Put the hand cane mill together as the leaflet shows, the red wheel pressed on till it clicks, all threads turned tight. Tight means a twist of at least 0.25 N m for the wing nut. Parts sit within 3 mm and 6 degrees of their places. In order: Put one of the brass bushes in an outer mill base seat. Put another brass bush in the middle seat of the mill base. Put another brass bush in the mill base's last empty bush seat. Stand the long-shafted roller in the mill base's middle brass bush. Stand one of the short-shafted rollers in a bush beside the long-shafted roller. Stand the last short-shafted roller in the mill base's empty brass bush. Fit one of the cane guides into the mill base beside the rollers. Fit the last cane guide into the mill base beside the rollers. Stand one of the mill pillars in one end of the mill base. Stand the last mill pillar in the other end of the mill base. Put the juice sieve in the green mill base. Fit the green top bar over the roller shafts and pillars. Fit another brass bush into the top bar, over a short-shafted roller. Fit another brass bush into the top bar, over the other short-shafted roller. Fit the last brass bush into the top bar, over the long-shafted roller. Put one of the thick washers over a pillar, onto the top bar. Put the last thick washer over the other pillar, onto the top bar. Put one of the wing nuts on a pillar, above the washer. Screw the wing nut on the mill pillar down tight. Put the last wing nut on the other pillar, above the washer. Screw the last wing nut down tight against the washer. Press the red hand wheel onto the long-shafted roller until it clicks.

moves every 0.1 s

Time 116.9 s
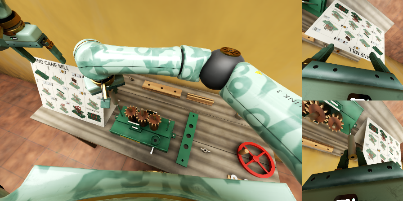C555 R459592328485594531410500457024e538545305 L400572350501599515400500506110e370522275

hold
hold
hold
R500500501499500499500
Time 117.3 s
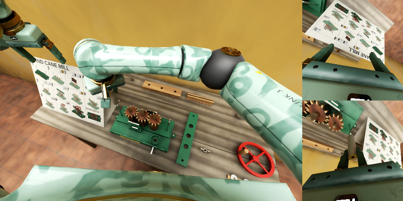C555 R459592328485594531410500457024e539545306 L400572350501599515400500506110e370522275

R500502502498500498500
R500505502
R500506501
R500506500
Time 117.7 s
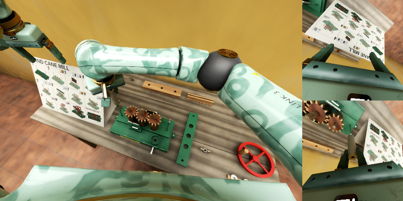C555 R459594329487595529410501457024e537546305 L400572350501599515400500506110e370522275

R500505499
hold
R500500499
hold
hold
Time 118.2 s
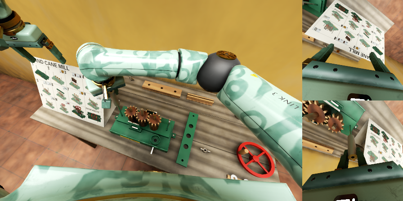C555 R459596329487595529410501457024e537547305 L400572350501599515400500506110e370522275

R499502498501500498500
R497505498501500497500
R497505498501500498500
R499505498
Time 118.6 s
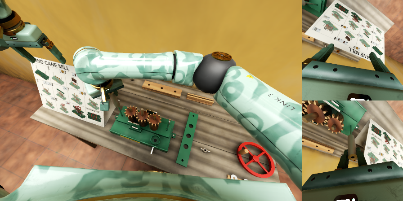C555 R458598328490595531410505457024e535547304 L400572350501599515400500506110e370522275

R500505498
R500505499
R501505500498500502500
R503505501498500504500
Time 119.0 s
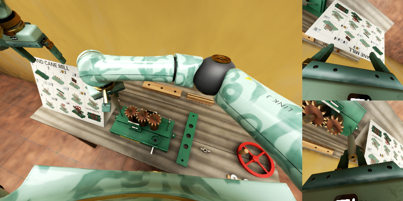C555 R458600329488595530410502457024e536548304 L400572350501599515400500506110e370522275

R503503500
hold
hold
R500508500499500500500
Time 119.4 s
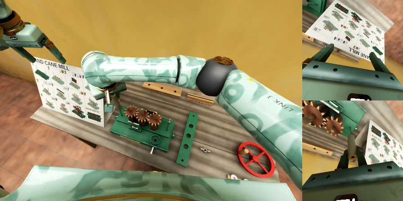C555 R459601329486595529410501457024e538550305 L400572350501599515400500506110e370522275

R500517500
R501524499
R501529499500501500500
R500532499
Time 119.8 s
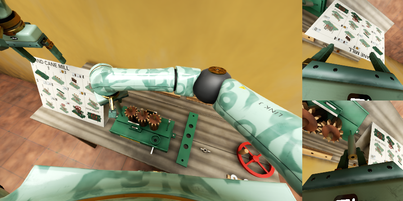C555 R459613329487595528409500457024e537556303 L400572350501599515400500506110e370522275

R500531498
R500527499
R500520499
R500513499
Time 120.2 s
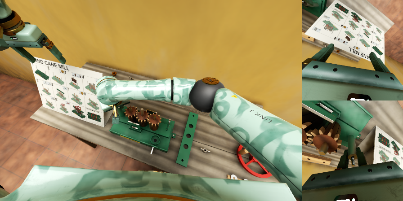C555 R459624329487595528410500457024e536563300 L400572350501599515400500506110e370522275

R500508499
R500504499
R500502499
hold
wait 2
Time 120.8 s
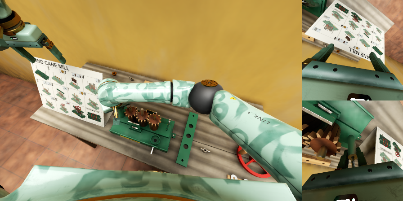C555 R459626329487595528410500457024e536564300 L400572350501599515400500506110e370522275

R500500499500500500514
hold
hold
hold
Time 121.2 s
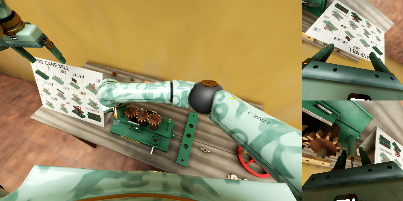C555 R459626329487595528410500457038e536564300 L400572350501599515400500506110e370522275

R501494500
R501485500
R501474500
R501464500
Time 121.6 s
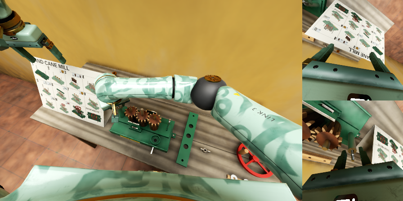C555 R459618328486595528410500457038e537561301 L400572350501599515400500506110e370522275

R507457499
R516453498499500499500
R529457497498500499508
R541466496498500499500
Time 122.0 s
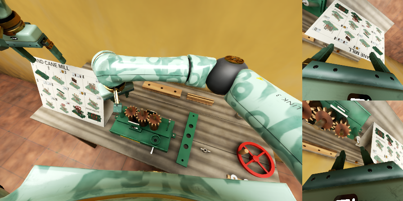C555 R468599327487595527410500457046e545550306 L400572350501599515400500506110e370522275

R549479495498500499500
R553490494497500498500
R556498493497500498500
R557503493497500498500
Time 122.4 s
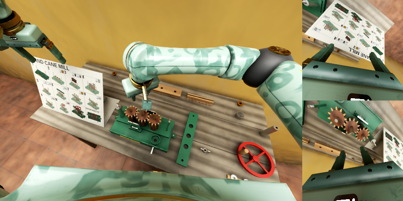C555 R491595324488596524410500457046e566546308 L400572350501599515400500506110e370522275

R557506493497500498500
R556507493497500498500e551505486
R556508493497500498500e550507481
R556508493497500498500e551506477
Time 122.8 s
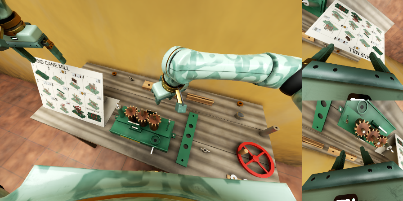C555 R514598322490597521410500457046e588548302 L400572350501599515400500506110e370522275

R557508493497500498500
R557508492496500498500
R556508492496501498500
R557508492497501498500
